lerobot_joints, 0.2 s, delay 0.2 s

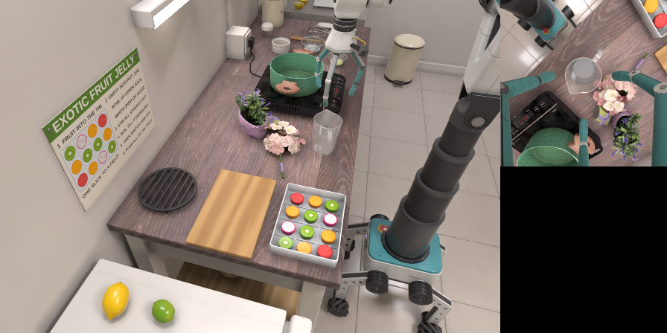R joints 91 22 -90 124 90 -90 83, 413 45 219, 0 -1 -100, 94 33 0, 104, tips 0 -59 200, 50 29 200, -50 29 199. Torso joints 500. Base. Camera 384 1014 808, 21 -69 -69, -96 -29 0
{"j1.pos": 90.7, "j2.pos": 22.2, "j3.pos": -90.4, "j4.pos": 124.5, "j5.pos": 90.5, "j6.pos": -90.3, "j7.pos": 82.9, "grip.pos": 59, "thumb_x.pos": 0.0, "thumb_y.pos": -58.6, "thumb_z.pos": 199.6, "index_x.pos": 50.4, "index_y.pos": 29.4, "index_z.pos": 199.9, "middle_x.pos": -50.4, "middle_y.pos": 29.0, "middle_z.pos": 199.4, "t1.pos": 499.9, "forward.pos": 0.0, "left.pos": 0.0, "turn_left.pos": 0.0}

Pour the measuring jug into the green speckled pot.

{"j1.pos": 85.4, "j2.pos": 22.0, "j3.pos": -96.7, "j4.pos": 124.2, "j5.pos": 81.5, "j6.pos": -86.0, "j7.pos": 83.2, "grip.pos": 59, "thumb_x.pos": 0.0, "thumb_y.pos": -58.0, "thumb_z.pos": 199.5, "index_x.pos": 50.7, "index_y.pos": 29.5, "index_z.pos": 199.9, "middle_x.pos": -50.7, "middle_y.pos": 29.1, "middle_z.pos": 199.4, "t1.pos": 499.5, "forward.pos": 0.0, "left.pos": 0.0, "turn_left.pos": 0.0}
